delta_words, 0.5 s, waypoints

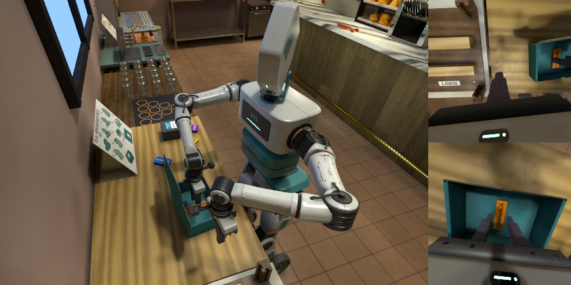R -80 958 728, 0 100 0, 42 0 -91, 44. L 25 812 462, 0 100 0, -41 0 91, 0. Base. Camera 1008, 0 64 77, 100 0 0

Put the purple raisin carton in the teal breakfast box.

R left 4 up 71 away 62 cw 12 open 3 L right 0 open 1
